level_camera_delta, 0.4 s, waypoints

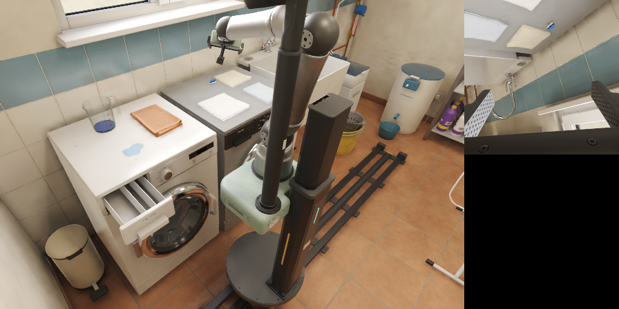R -24 418 1179, -5 58 81, -98 -17 5, 110. Base. Camera 1652, 1 64 77, 100 -1 0

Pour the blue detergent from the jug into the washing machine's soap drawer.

R426512499475510524500
